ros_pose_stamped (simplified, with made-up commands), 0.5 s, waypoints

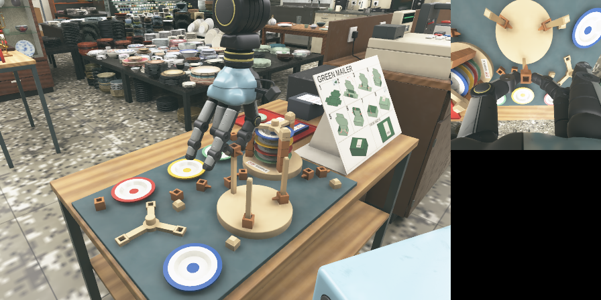R 627 120 168, -2 5 -100, -41 91 5, 16, tips 0 -21 175, 30 103 173, 0 18 177, -30 100 174. Camera 54 342 480, 83 -29 -47, -33 -94 0
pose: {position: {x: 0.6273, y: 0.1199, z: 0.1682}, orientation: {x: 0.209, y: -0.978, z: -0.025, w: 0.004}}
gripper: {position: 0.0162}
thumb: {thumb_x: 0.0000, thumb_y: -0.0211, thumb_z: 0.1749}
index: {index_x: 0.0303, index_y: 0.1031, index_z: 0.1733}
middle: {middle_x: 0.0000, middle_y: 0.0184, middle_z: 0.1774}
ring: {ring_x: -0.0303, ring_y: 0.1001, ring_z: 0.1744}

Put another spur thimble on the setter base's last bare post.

pose: {position: {x: 0.6268, y: 0.1198, z: 0.0704}, orientation: {x: 0.209, y: -0.978, z: -0.025, w: 0.004}}
gripper: {position: 0.0168}
thumb: {thumb_x: 0.0000, thumb_y: -0.0221, thumb_z: 0.1749}
index: {index_x: 0.0303, index_y: 0.1042, index_z: 0.1728}
middle: {middle_x: 0.0000, middle_y: 0.0194, middle_z: 0.1774}
ring: {ring_x: -0.0303, ring_y: 0.0997, ring_z: 0.1746}
